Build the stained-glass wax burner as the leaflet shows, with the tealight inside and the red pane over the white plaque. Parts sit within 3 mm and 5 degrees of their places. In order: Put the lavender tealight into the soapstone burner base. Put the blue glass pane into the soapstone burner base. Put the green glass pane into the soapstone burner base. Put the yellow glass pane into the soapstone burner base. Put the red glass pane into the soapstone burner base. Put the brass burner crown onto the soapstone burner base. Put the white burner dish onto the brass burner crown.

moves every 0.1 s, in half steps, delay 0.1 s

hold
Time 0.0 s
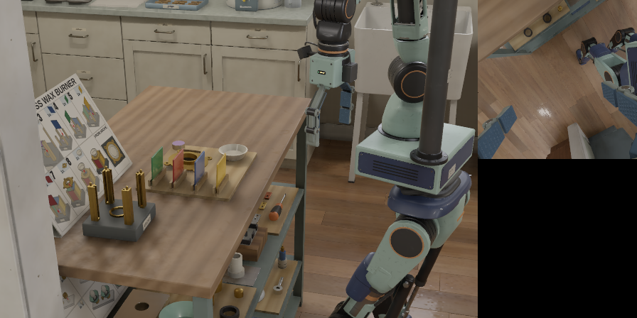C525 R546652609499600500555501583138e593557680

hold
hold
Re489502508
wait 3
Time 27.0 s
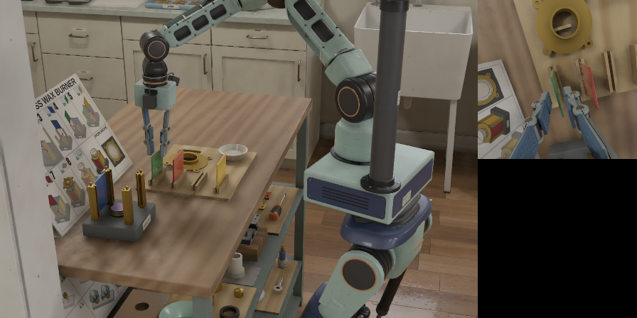C525 R441694689496600502596505473024e524591705

R500512500
hold
hold
R500500500500500500487
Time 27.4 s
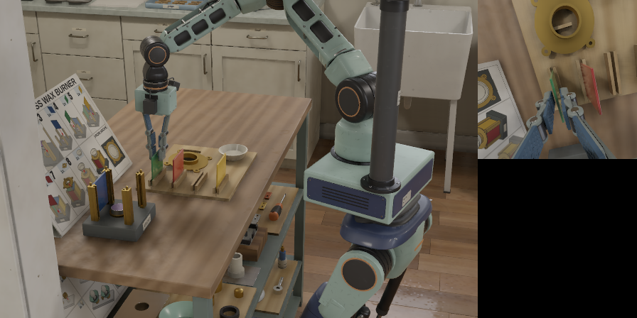C525 R441697689496600502596505473013e523592705

hold
hold
hold
hold
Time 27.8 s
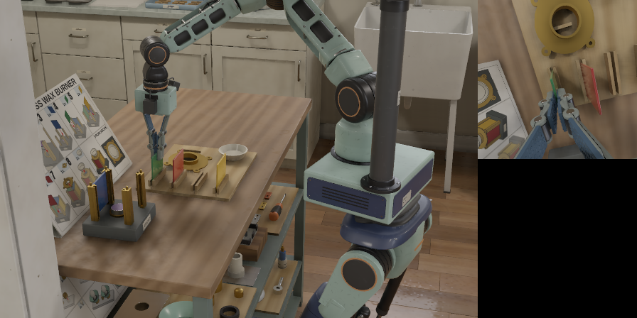C525 R441697689496600502596505473003e523592705

hold
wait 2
R500474500e509494502
R500446500e516484497
R500414500e522470487
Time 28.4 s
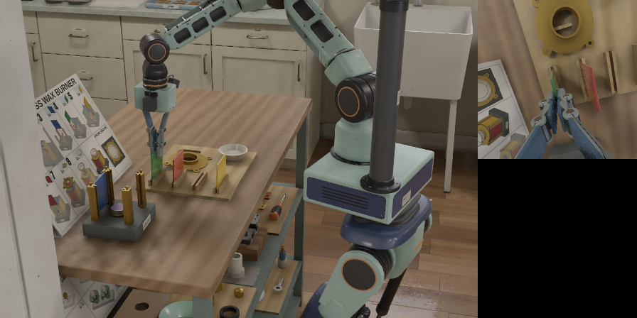C525 R441692689496600502596505473003e525590705

R499392494500498500500e525464481
R494386479500486500500e516470476
R487396458500472498500e499480474
R478428433502456498500e476496474
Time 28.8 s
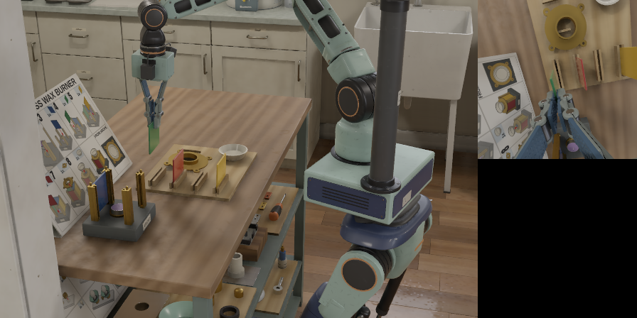C525 R441671686495600501598505480003e529584702

R472460412502442498500e460510476
R470486404502436498500e452518475
R470496406502436498500e449522472
R472498404500436498500e447526470
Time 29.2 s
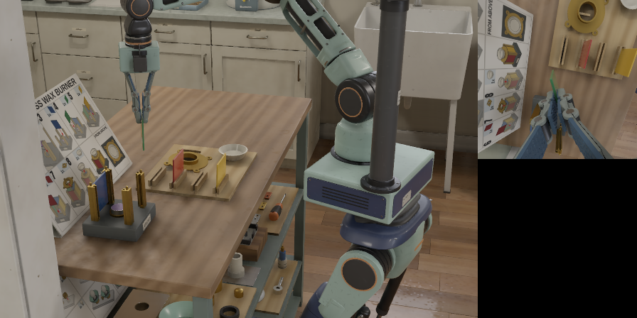C525 R435663667497600501597503524003e522585696

R472498402500436500500e446528466
R472498404500436500500e446528458
R472498404500436500500e447528450
R470498404502436500500e446532444
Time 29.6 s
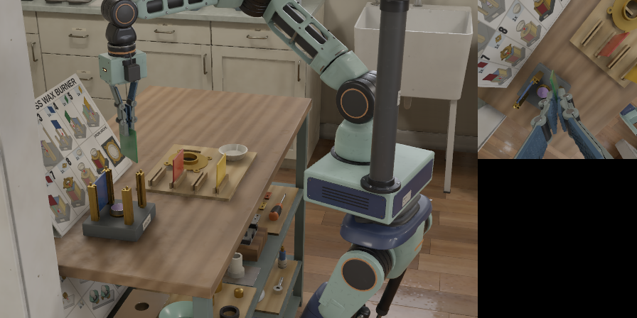C525 R429662645498600500574501567003e510591688

R473498408502438498500e449534439
R474500413500442498500e455532438
R477502427500452500500e466526444
R485508448500464502500e475520460
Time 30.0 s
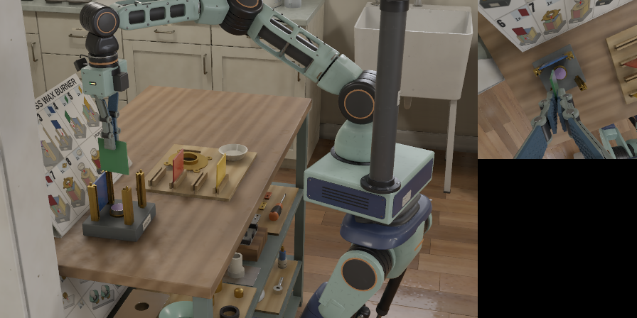C525 R423662625500600501537499593003e498599674

R491516467500478502500
R495514487
R497510496498498500500
hold
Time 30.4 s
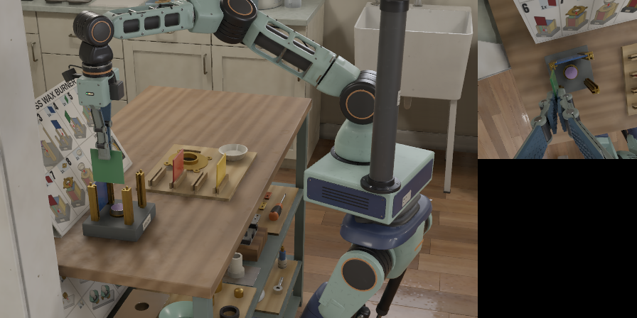C525 R421665619499600501524499597003e495602668

hold
hold
R500500502
R500502502
R498504500
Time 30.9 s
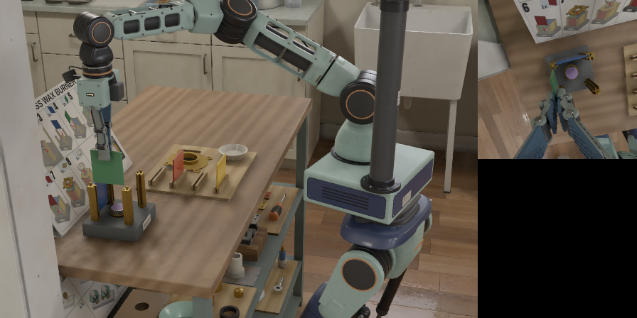C525 R421665619499600500524500597003e495603669

R498508500
R500510500
R500510500
R500510500
